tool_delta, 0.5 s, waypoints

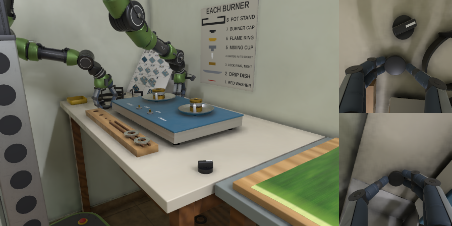R 50 292 1301, 0 100 0, -42 0 -91, 28, tips 0 -23 145, 12 22 147, -12 22 146. L -322 293 1216, 0 100 0, 82 0 58, 43, tips 0 31 145, 12 -29 147, -12 -29 147. Base. Camera 1131, -1 27 96, 100 3 0

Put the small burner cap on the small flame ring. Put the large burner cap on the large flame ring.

R509518430500500500485t500511497i500492497m500492498 L500501500500500501483t500489497i500509498m500509498 B500500500
